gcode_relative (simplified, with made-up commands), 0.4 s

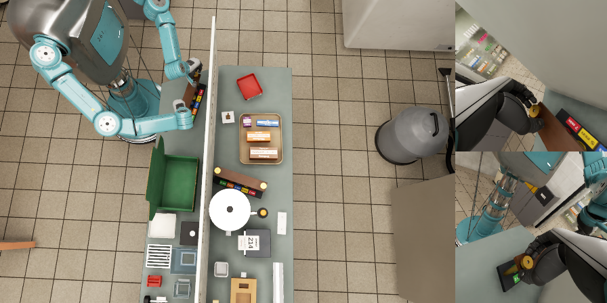R 467 -206 137, 0 0 -100, -47 88 0, 34, tips 15 22 125, 24 71 125, 6 72 125. L 479 5 138, 0 0 -100, -24 -97 0, 34, tips 15 -22 124, 24 -72 126, 6 -71 125. Base. Camera 793 -668 1504, -5 24 -97, 97 23 0

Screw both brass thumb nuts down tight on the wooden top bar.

T1 G91 G1 X0.0 Y0.0 Z0.0 A0.0 B0.0 C-0.4 S22.0
T1 M100 (thumb) 0.0 7.4 0.0
T1 M100 (index) 0.0 -3.6 0.0
T1 M100 (middle) 0.0 -6.1 0.1
T2 G91 G1 X0.0 Y0.0 Z0.0 A0.0 B0.0 C-0.4 S21.6
T2 M100 (thumb) 0.2 -6.0 0.0
T2 M100 (index) 0.0 7.9 0.0
T2 M100 (middle) 0.8 6.0 0.1
